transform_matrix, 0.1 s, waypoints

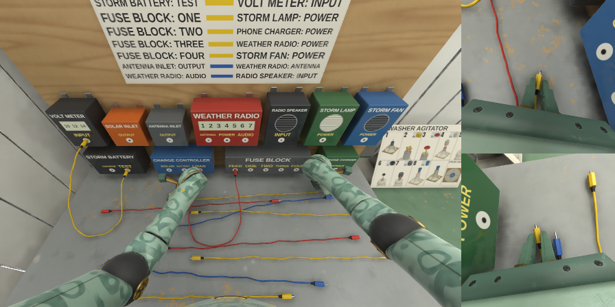R 521 -414 816, 9 -57 -81, -99 -16 0, 11. L 491 231 816, 23 54 -81, 92 -39 0, 11. Base. Head 0 47. Camera 114 0 1477, 68 0 -74, 0 -100 0
right matrix: 0.131 -0.987 0.094 0.521 -0.802 -0.161 -0.575 -0.414 0.582 0.000 -0.813 0.816; gripper: 0.011
left matrix: 0.313 0.923 0.225 0.491 0.751 -0.385 0.537 0.231 0.582 0.001 -0.813 0.816; gripper: 0.011
base: 0.000 0.000 0.000
head: 0.000 0.826

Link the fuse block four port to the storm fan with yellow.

right matrix: 0.131 -0.987 0.094 0.501 -0.802 -0.161 -0.576 -0.414 0.583 0.000 -0.812 0.836; gripper: 0.000
left matrix: 0.312 0.923 0.225 0.481 0.753 -0.385 0.534 0.231 0.580 0.003 -0.815 0.836; gripper: 0.000
head: -0.001 0.823
